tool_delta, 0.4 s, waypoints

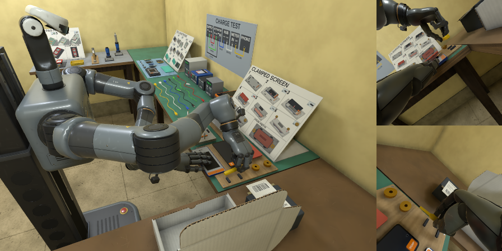R 185 531 550, 0 100 -5, 48 -4 -88, 5, tips 17 34 123, 24 56 125, 6 55 124, -13 40 61. L 3 634 601, 34 93 13, -87 36 -34, 28, tips 57 -103 74, 33 -143 96, 6 -153 101, -22 -145 97. Base. Camera 1398, 0 55 84, 100 0 0

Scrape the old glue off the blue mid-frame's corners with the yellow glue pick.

R495499498491497468495t505536482i498480491m500482489r500501496 L500503505496500500485t500500500i500501502m500510510r501500500
